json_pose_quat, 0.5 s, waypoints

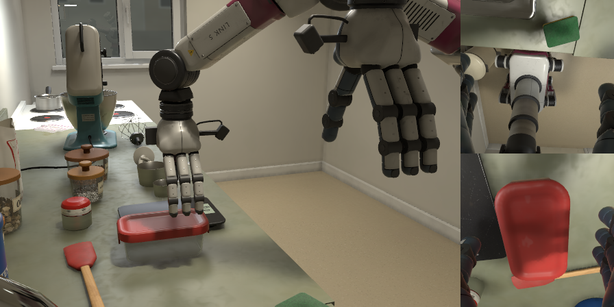R 593 -406 119, 0 1 -100, 5 100 1, 122, tips 0 -70 144, 23 69 146, 0 69 146, -23 69 146. L 459 -33 294, 0 0 -100, 0 -100 0, 126, tips 0 76 145, 23 -74 147, 0 -74 147, -23 -74 147. Camera 773 391 415, -32 -91 -26, -94 33 0
{"right": {"position": [0.593, -0.406, 0.119], "rotation": [0.002, -0.027, -1.000, -0.004], "gripper": 0.122, "thumb": [0.000, -0.070, 0.144], "index": [0.023, 0.069, 0.146], "middle": [0.000, 0.069, 0.146], "ring": [-0.023, 0.069, 0.146]}, "left": {"position": [0.459, -0.033, 0.294], "rotation": [0.000, -1.000, 0.000, 0.000], "gripper": 0.126, "thumb": [0.000, 0.076, 0.145], "index": [0.023, -0.074, 0.147], "middle": [0.000, -0.074, 0.147], "ring": [-0.023, -0.074, 0.147]}}

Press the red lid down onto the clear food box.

{"right": {"position": [0.557, -0.383, 0.188], "rotation": [0.000, -0.027, -1.000, -0.003], "gripper": 0.126, "thumb": [0.000, -0.076, 0.145], "index": [0.023, 0.074, 0.146], "middle": [0.000, 0.074, 0.146], "ring": [-0.023, 0.074, 0.146]}}
